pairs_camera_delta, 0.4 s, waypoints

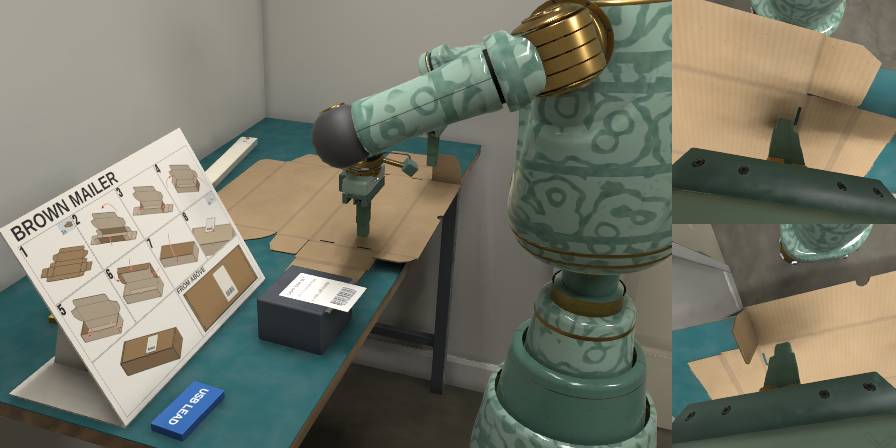R 212 -141 1717, -2 90 43, -35 40 -85, 0. L 52 10 1494, 0 90 43, -36 40 -84, 0. Base. Camera 688, 1 -90 -43

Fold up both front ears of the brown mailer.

R: position x=-5 y=+55 z=+15 rotation rx=+0.1 ry=+0.0 rz=+0.0 grip=+1 | L: position x=+18 y=+11 z=-79 rotation rx=-0.1 ry=+0.0 rz=+0.0 grip=+1 | base forward=+0 left=+0 turn_left=+0.0
